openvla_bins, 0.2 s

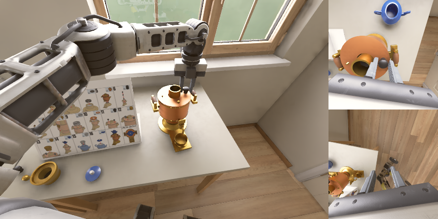R 367 15 208, 0 69 72, 53 61 -59, 42. L 93 -87 515, 0 69 72, 100 3 -2, 29. Base. Head 11 46. Camera 524, 0 -69 -72

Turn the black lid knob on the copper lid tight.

128 128 128 128 128 128 97 128 128 128 128 74 72 68 128 128 128 128 128
